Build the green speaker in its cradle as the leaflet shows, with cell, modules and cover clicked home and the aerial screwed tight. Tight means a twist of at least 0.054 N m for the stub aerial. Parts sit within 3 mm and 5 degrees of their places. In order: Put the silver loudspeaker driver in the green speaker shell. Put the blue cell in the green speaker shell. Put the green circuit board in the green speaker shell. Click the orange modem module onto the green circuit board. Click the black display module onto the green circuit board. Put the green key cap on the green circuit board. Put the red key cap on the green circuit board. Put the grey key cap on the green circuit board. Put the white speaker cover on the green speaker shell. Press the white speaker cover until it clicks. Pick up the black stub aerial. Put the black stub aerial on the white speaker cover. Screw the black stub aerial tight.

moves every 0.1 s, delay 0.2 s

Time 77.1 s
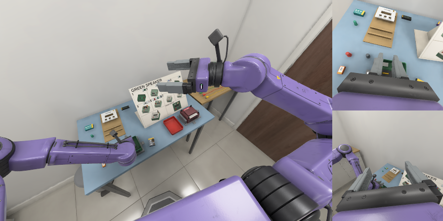C548 R501546331407521530528486595094e625566287 L439651331459565565585500553028e396568272 E481548

Le484561470
Le491559470
Le496558470
Le501555471
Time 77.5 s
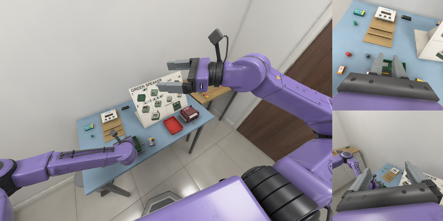C548 R501546331407521530528486595094e625566286 L439651331459565565585500553028e389586264 E481548

L498500500
Le502524486
hold
hold
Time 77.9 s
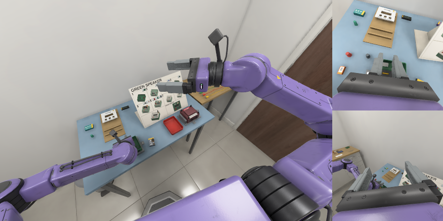C548 R501546331407521530528486595094e625566287 L438651331459565564585500553028e388602255 E481548

hold
hold
hold
L498500498500503500503
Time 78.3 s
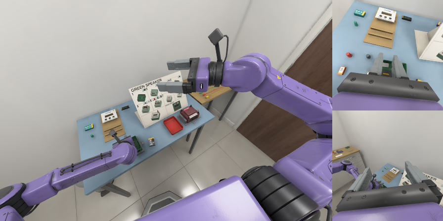C548 R501546331407521530528486595094e625566287 L438651331459564565585500553028e388605253 E481548

L496501496500507500504
L493501493499512500500
L491501490499517499500
L488500487498521499500
L486500485498524499504
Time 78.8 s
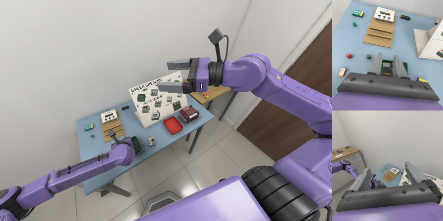C548 R501546330407521530528486595094e625566286 L437651330463564567587500549032e386605250 E481548

L485501484497526499500
L485501484497527499503
L485501483497527499500
L486500483497528499500
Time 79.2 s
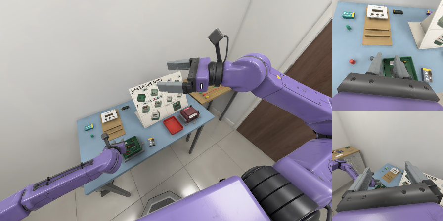C548 R501546331407521530528486595094e625566287 L433651326479566572596501527036e378600237 E481548

L485500482497528500500
L485500482497528500504
L485501481497527500500
L485501481497527500500
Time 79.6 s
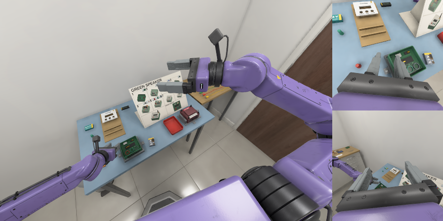C548 R501546331407521530528486595094e625566287 L428652320503569572600501494043e372590219 E481548

L484500482498527500500
L484500481498527500500
L483499481498527500500
L483499481498527501500
